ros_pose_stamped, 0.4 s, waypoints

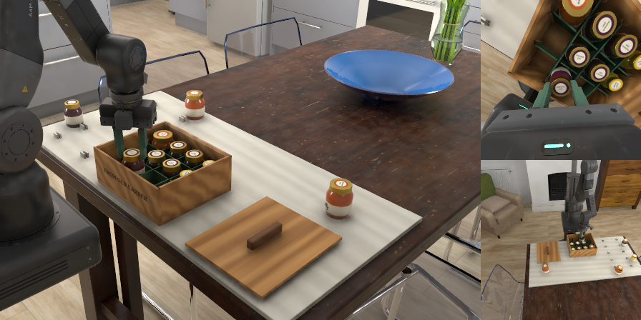R 341 29 118, 0 0 -100, 67 -74 0, 39. Base. Camera -188 -888 697, 59 63 -50, 74 -67 2
pose: {position: {x: 0.3409, y: 0.0286, z: 0.1180}, orientation: {x: -0.934, y: -0.358, z: -0.001, w: 0.001}}
gripper: {position: 0.0387}
base: {forward: 0.0000, left: 0.0000, turn_left: 0.000}

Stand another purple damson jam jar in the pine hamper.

pose: {position: {x: 0.3406, y: 0.0284, z: 0.0909}, orientation: {x: -0.932, y: -0.362, z: 0.000, w: 0.000}}
gripper: {position: 0.0537}
base: {forward: 0.0002, left: 0.0002, turn_left: 0.000}
